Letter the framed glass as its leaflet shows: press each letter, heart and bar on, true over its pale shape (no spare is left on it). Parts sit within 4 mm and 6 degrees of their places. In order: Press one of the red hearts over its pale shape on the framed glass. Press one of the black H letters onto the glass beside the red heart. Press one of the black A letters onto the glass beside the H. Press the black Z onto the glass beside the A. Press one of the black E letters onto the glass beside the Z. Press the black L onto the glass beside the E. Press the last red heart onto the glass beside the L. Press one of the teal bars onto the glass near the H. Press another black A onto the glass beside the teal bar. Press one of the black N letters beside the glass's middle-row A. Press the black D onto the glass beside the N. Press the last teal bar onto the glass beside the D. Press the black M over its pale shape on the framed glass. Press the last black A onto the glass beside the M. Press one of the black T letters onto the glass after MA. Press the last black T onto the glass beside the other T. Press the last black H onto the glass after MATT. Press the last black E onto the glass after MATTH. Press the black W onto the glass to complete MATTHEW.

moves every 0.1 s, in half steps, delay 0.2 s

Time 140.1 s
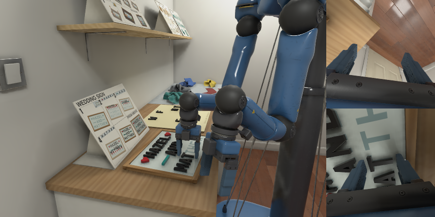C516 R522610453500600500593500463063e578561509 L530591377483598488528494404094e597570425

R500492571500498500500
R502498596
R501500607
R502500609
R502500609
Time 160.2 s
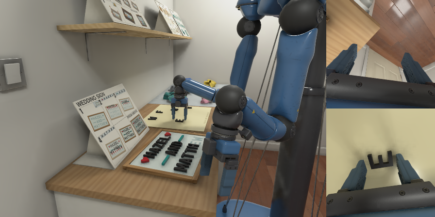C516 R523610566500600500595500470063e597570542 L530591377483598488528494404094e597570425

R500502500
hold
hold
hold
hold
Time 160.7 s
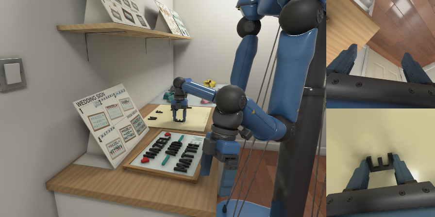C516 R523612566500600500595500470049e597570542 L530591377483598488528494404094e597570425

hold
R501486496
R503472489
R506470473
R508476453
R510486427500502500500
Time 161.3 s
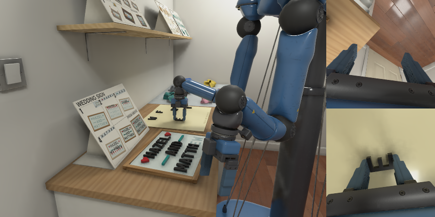C516 R523609565500600500595500470049e597570541 L530591377483598488528494404094e597570425

R514496407
R514500396500502500500
R515500392500504500500
R517500391
R517500391497502499500
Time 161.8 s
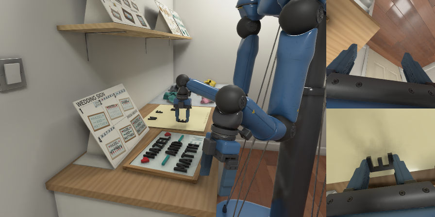C516 R526606544500600501595500469049e602571539 L530591377483598488528494404094e597570425

R515500392497502499500
R514500390498502501500
R516500389498504501500
R515500392
R513504399497502499500
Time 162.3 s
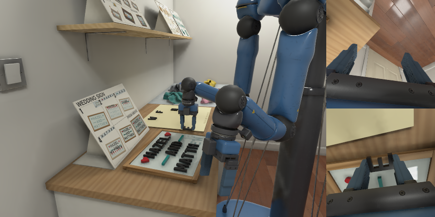C516 R530606513500600502594501466049e603571537 L530591377483598488528493404094e597570425

R512508408
R508510430498502501500
R506508454
R503506478
hold
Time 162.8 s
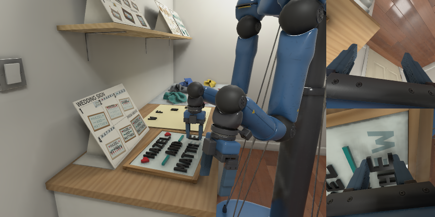C516 R534607488500600501593501464049e597570531 L530591377483598488528494404094e597570425

R500500500
hold
hold
R500508500
R502516499
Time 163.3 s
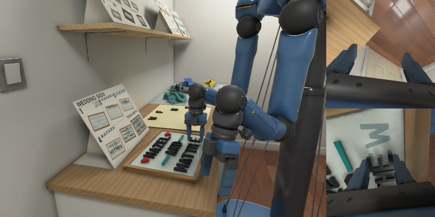C516 R535608485500600501593500464049e597570531 L530591377483598488528494404094e597570425

R502518499
R500514500
R501508502
hold
R501504502
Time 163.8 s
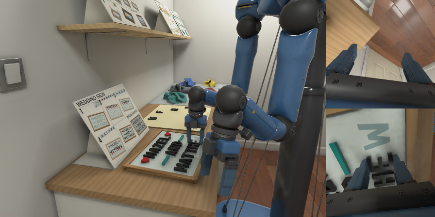C516 R535611485500600500593500464049e597570531 L530591377483598488528494404094e597570425

R501500502500500500514
hold
R501498502
R500498500
hold
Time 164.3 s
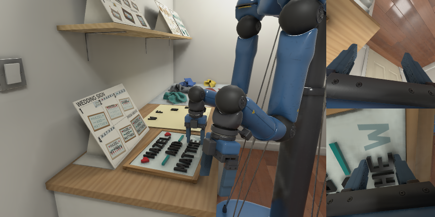C516 R535611485500600500593500464061e598570531 L530591377483598488528494404094e597570425

hold
hold
R501486502
R498476507
R488476521
R477482539
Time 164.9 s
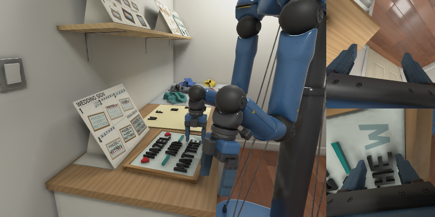C516 R535609485500600500593500464063e597570531 L530591377483598488528494404094e597570425

R462490563
R452498583502498499500
R447500593
R443500597500498500500
R443500597500498500500
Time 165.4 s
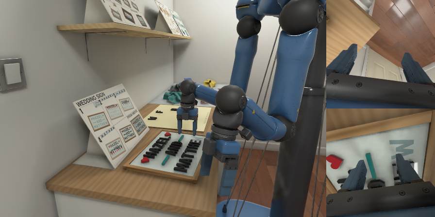C516 R525606501500600500594500465063e595570533 L530591377483598488528494404094e597570425

R444500598
R444500598503498501500
R443500597
R443498597
R441498597500498500500
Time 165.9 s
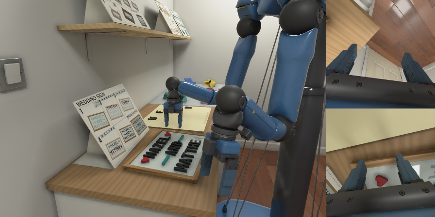C516 R510606528500600500594500466063e587569536 L530591377483598488528494404094e597570425

R441500597
R443500597503498501500
R443498597503498501500
R443498597
R446502592501498502500
